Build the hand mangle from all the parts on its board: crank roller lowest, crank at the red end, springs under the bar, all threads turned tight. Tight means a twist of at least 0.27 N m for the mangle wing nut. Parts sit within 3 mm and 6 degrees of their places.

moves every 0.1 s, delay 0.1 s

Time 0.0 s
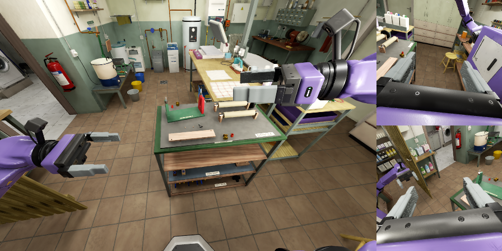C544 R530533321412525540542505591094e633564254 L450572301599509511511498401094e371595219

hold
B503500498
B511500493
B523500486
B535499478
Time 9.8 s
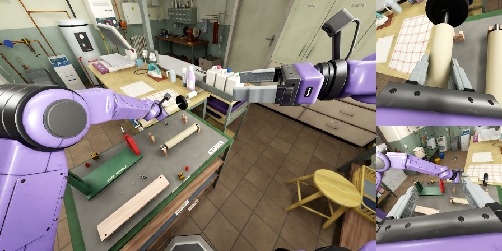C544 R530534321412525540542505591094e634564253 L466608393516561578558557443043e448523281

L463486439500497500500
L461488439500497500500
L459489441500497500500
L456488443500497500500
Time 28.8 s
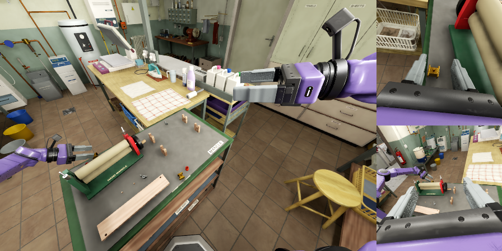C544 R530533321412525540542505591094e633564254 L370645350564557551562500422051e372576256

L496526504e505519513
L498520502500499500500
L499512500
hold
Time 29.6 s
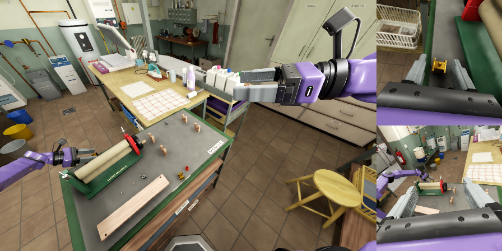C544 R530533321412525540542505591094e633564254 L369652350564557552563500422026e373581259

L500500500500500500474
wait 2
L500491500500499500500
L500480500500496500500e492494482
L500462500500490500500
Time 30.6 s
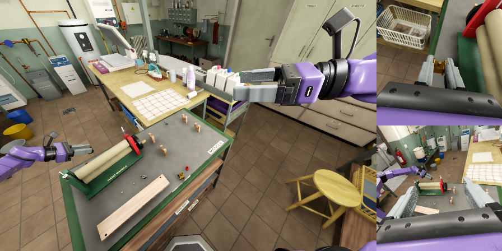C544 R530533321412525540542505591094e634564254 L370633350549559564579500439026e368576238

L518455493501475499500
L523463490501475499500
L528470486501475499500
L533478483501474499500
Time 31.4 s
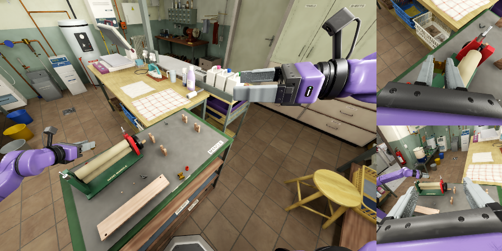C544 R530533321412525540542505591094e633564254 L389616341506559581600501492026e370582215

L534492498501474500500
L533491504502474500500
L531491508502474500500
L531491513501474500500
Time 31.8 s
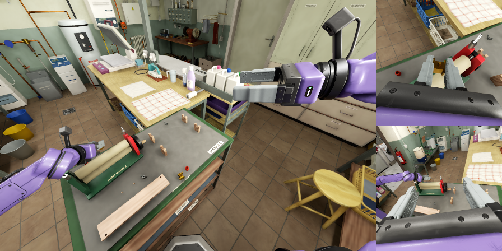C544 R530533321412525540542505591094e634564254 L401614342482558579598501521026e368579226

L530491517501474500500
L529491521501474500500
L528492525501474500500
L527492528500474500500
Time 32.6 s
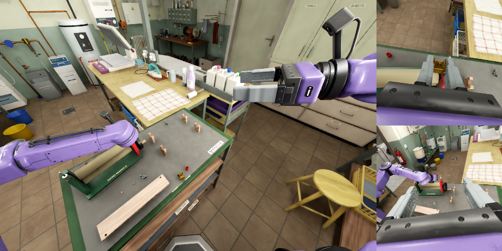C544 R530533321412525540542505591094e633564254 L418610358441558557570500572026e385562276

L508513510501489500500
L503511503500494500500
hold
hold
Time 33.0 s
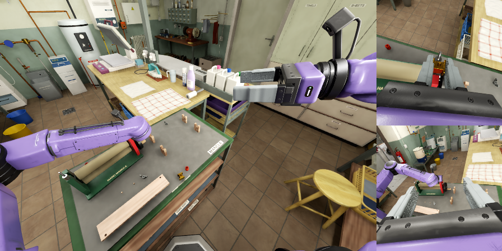C544 R530533321412525540542505591094e634564254 L420614361436558550562500579026e391562283

hold
L500500500
hold
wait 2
L500500499
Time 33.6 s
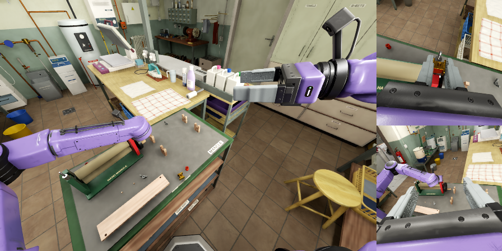C544 R530533321412525540542505591094e634564254 L420614361436558550562500579026e391562283

L500500499
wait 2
L499502499501500501500
L499504499
L499507500501500502500
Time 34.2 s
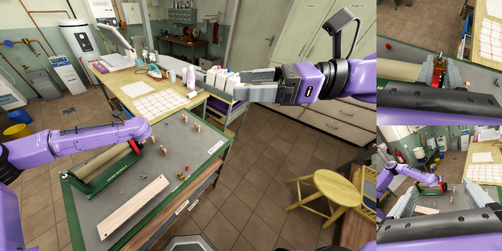C544 R530533321412525540542505591094e633564254 L420615361435557551562500579026e391563283

L500508500
L500509500
L501508500
L500507500
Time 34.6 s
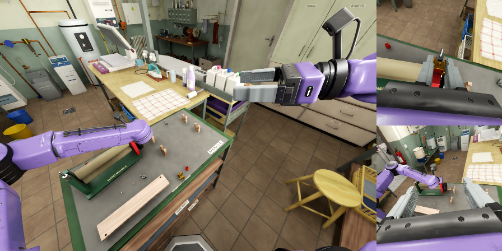C544 R530533321412525540542505591094e633564254 L419618361435556551562501579026e391564283

hold
L500502500
L500501500
hold
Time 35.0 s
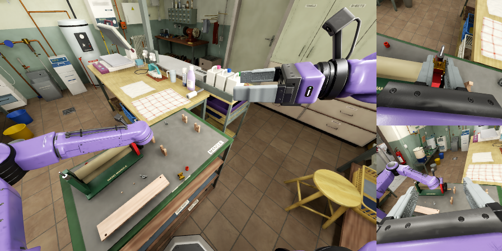C544 R530533321412525540542505591094e633564254 L420619361435556551562501579026e392564284

hold
hold
L500505500
L500510500
L500513500
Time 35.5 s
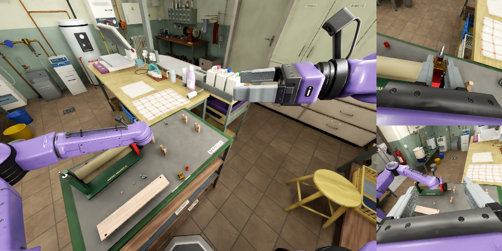C544 R530533321412525540542505591094e633564254 L420620361435556551562501579026e392565284

L500512500
L499508500
hold
hold
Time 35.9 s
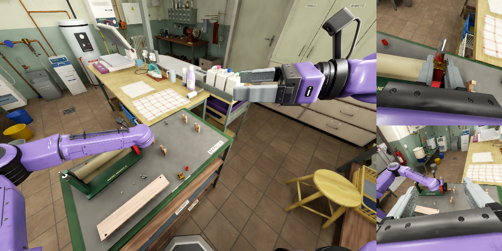C544 R530533321412525540542505591094e633564254 L420623361435556551562501578026e392566284

hold
hold
L499501500500500500510
L499501500500500500507
hold
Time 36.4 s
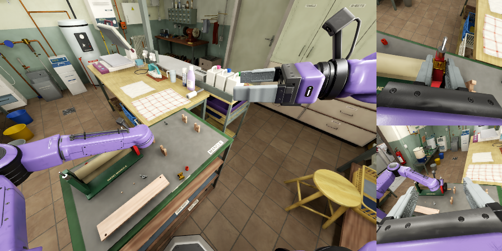C544 R530533321412525540542505591094e633564254 L419624361435556551562501578036e392566284

hold
L501495500
L501487500
L502477500500502500500
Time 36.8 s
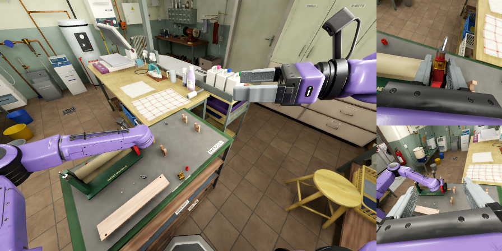C544 R530533321412525540542505591094e633564254 L420623361435556551562501578033e392566284

L504470499500505500500
L511471497500510500511
L522481494500516500500
L533495491500521500500
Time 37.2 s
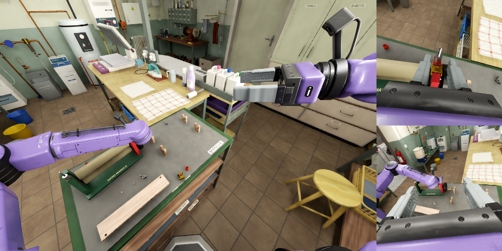C544 R530533321412525540542505591094e633564254 L422614360439556555567501574044e390562281

L542507488500524500500
L546515487500524500500e496512499
L549518486500524499500
L549520485500525499500
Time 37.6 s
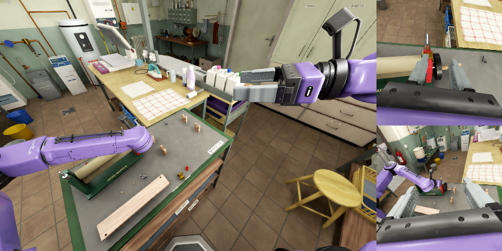C544 R530533321412525540542505591094e633564254 L435616357455556569584501554044e388565280

L549520484500525499500
L549520483499525500500
L549520483499524500500
L550520483499524500500
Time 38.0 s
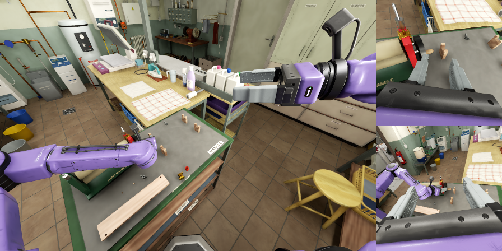C544 R530533321412525540542505591094e634564254 L452623352476557579596501528044e389569282

L550520483500525500500
L550520483500525499500
L550520482500525499500
L549520482500525499500
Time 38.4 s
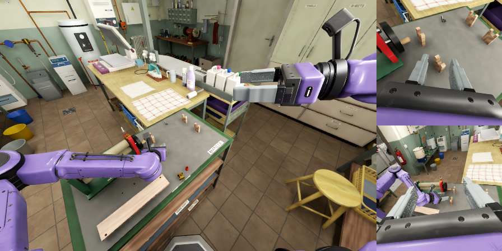C544 R530533321412525540542505591094e633564254 L468629346499557582600501501044e391573284

L549520481499524500500
L549520481500525500500
L549520481499525500500
L547520482500524500500
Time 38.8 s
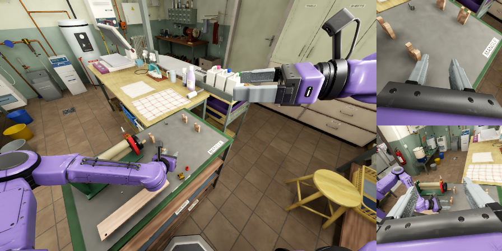C544 R530533321412525540542505591094e633564254 L485636340522557579596501473044e395577287

L543520483500522499500
L535519485500519499500
L523518490500514500500
L512514494499509500500
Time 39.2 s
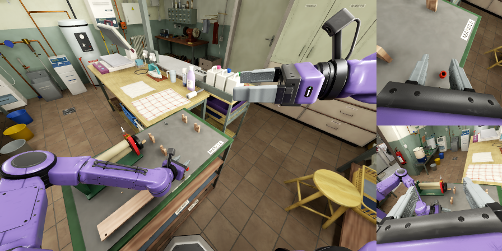C544 R530533321412525540542505591094e633564254 L498643335541557571587500450044e398581290

L505509497
hold
hold
hold
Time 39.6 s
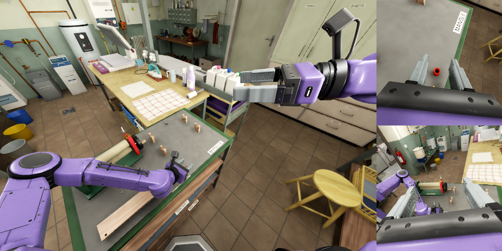C544 R530533321412525540542505591094e633564254 L501646334544558569584500446044e399582290

hold
hold
hold
L500499501
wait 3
L500505500
L500511500
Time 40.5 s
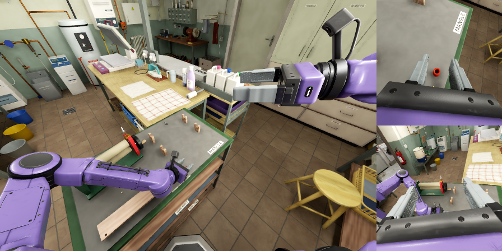C544 R530533321412525540542505591094e633564254 L501645334544558569584500446044e399582290

L500519500
L500524500
L500523500
L500518500
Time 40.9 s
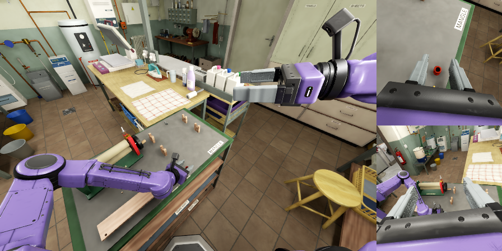C544 R530533321412525540542505591094e633564254 L501652334544558568584500446044e400587290

hold
hold
hold
L500500500500500500460
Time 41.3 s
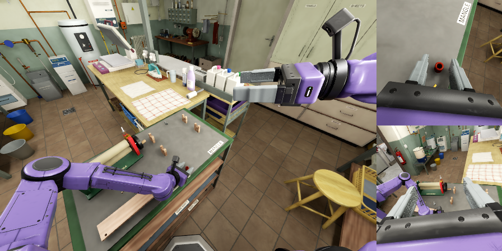C544 R530533321412525540542505591094e633564254 L501655334544558569584500446044e400588290

L500500500500500500460
L500500500500500500465
hold
hold
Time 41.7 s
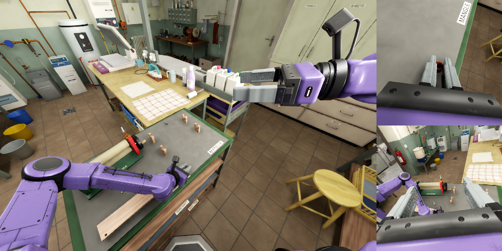C544 R530533321412525540542505591094e633564254 L501655334544558569584500446016e400588290

hold
L499491500500499500500e498500498
L497482501500497500500e497493499
L488470505500490500500
L477464509501483500500
L465465514500478500500
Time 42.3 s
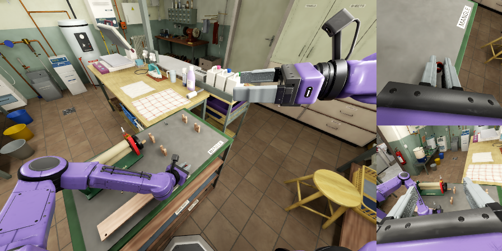C544 R530533321412525540542505591094e633564254 L499649335540558571587500451016e399585290

L456469517500476500500
L450473520500474500500
L448475520500474500500
L447476520500474500500
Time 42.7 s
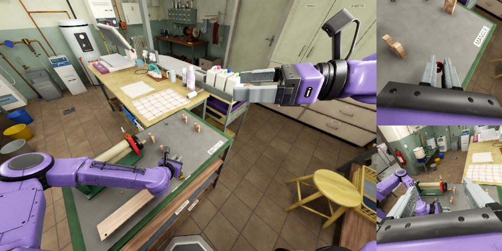C544 R530533321412525540542505591094e633564254 L485639340520558579597500476016e394579287

L448476519500474501500
L448476519500474501500
L447476519500474501500
L447475518500474500500
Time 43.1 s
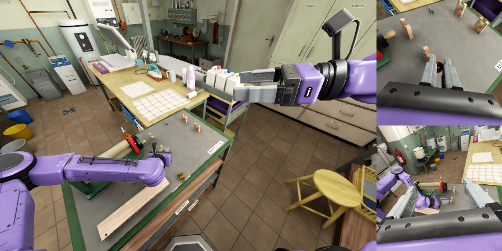C544 R530533321412525540542505591094e633564254 L467631347496558582600500505016e391573284

L447475518500474500500
L447476517500474500500
L448476517500474500500
L448476517500474500500
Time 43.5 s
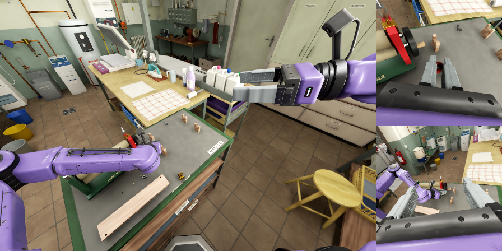C544 R530533321412525540542505591094e634564254 L450623352473558577594500533016e389568282

L448475516500474500500
L449476515500475501500
L450477514500475501500e501491499
L454483513500476501500
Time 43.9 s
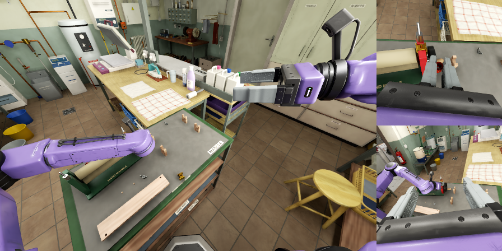C544 R530533321412525540542505591094e633564254 L433615358452558566581500559016e388564280

L460491511500478500500
L472501507500483500500
L484507504500488500500
L493508501
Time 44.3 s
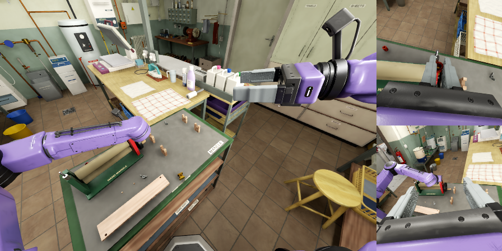C544 R530533321412525540542505591094e633564254 L420612361438558553565500576016e390563282

hold
hold
hold
hold
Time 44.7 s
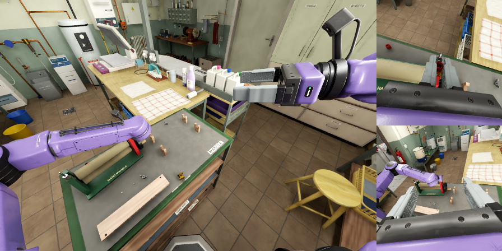C544 R530533321412525540542505591094e633564254 L419614361436558550562500579016e390564282

hold
L500503500501500500500
L500506500
L500509500
L500510500
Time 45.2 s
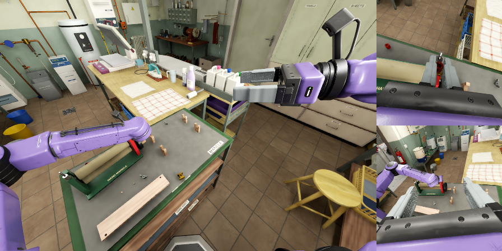C544 R530533321412525540542505591094e633564254 L419616361436558551562500579016e390564283

L500510500
L500510500
L500507500
hold
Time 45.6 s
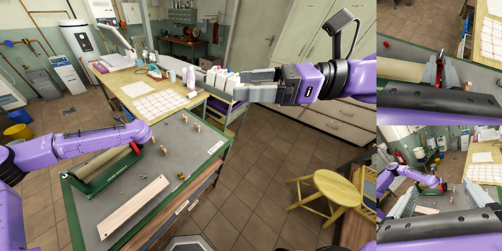C544 R530533321412525540542505591094e633564254 L419619361436558551562500579016e391566283

hold
hold
L500500500500500500510
L500500500500500500508
hold
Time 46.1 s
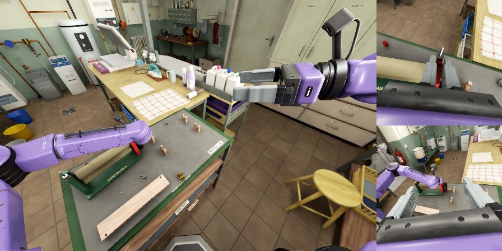C544 R530533321412525540542505591094e633564254 L419619361436558551562499579026e391566283

hold
L500496500
L500490500
L500480500
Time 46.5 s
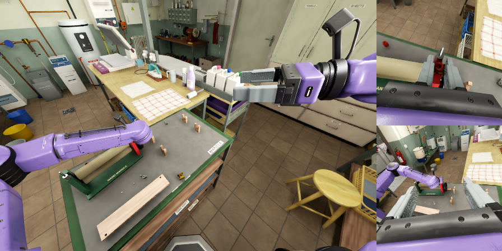C544 R530533321412525540542505591094e633564254 L419618361436558551562499579024e391566283

L499469500
L499460500
L500456500
L501460499
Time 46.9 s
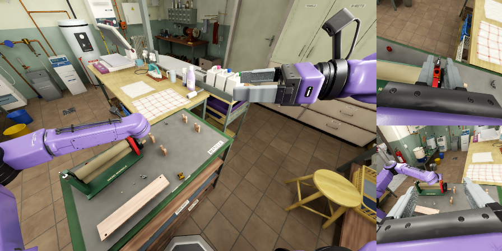C544 R530533321412525540542505591094e633564254 L419607361436558551562499579024e390560281

L500469500
L500480500
hold
hold
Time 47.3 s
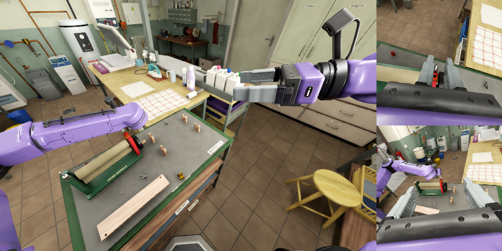C544 R530533321412525540542505591094e633564254 L419598361436558551562499579024e390557280

hold
hold
B500500504
B500500513
B500500528
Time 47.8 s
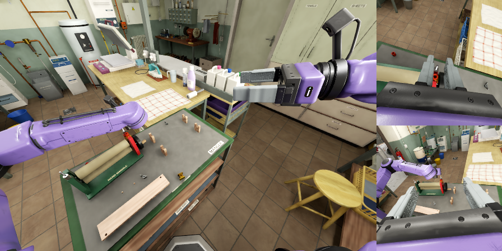C544 R530533321412525540542505591094e633564254 L419598361436557551562500579024e390556280

R498500500 L498500499 B500500543
B500500556
L497501499 B500500565
R498500500 L498500499 B500500571
